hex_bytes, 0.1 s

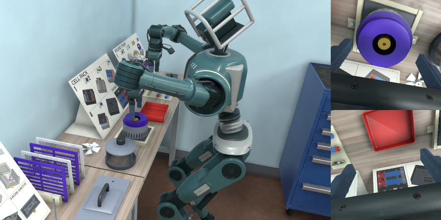R -16 581 1491, 0 100 0, -20 0 -98, 110. L -85 675 1257, 1 100 -1, -18 -1 -98, 110. Base. Camera 807, 3 47 88, 100 -7 0

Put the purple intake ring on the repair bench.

8008008008008008000008057F97FC7F480180A000800800800
